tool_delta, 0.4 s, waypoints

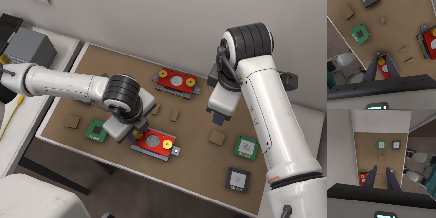R 109 648 258, 0 100 -1, -46 -1 -89, 35. L -101 799 257, 0 100 0, 66 0 75, 33. Camera 844, -4 92 38, 100 4 0

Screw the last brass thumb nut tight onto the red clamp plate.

R500500500 L500500501500500495480
